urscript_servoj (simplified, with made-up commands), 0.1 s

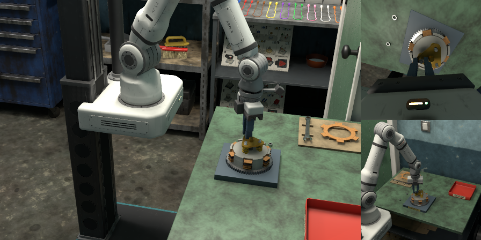R joints 20 23 126 0 31 135, 451 -139 111, 0 0 -100, 43 -90 0, 16. Torso joints 509. Base. Camera 555 -1464 890, -20 85 -49, 97 24 1
servoj([0.3423, 0.4048, 2.1952, -0.0013, 0.5439, 2.3559])
rq_move(218)
set_torso([0.509])
set_base([0.000, 0.000, 0.0000])

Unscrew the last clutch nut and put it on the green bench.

servoj([0.3422, 0.4059, 2.1944, -0.0014, 0.5439, 2.3561])
rq_move(255)
